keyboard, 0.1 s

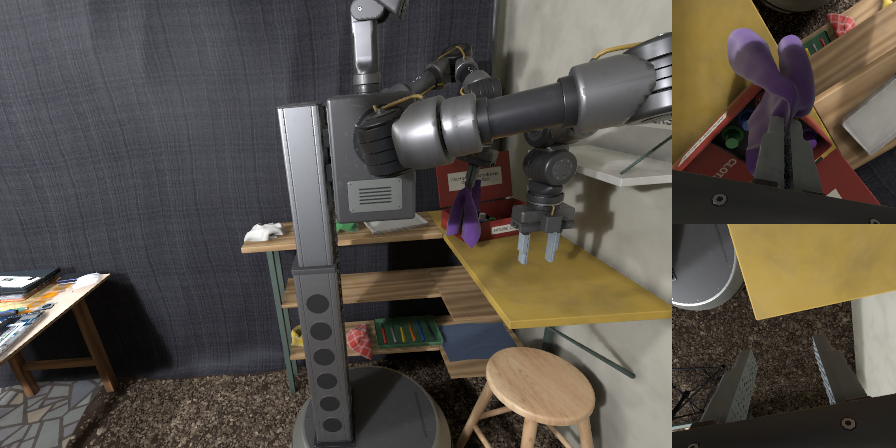R 423 386 705, 0 100 0, 100 0 1, 50. L 420 321 1125, -14 98 14, -70 -19 68, 3. Base. Camera 548, -3 36 93, 100 8 0

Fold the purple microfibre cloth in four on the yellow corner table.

L> a1 r1 w6 q2 z3
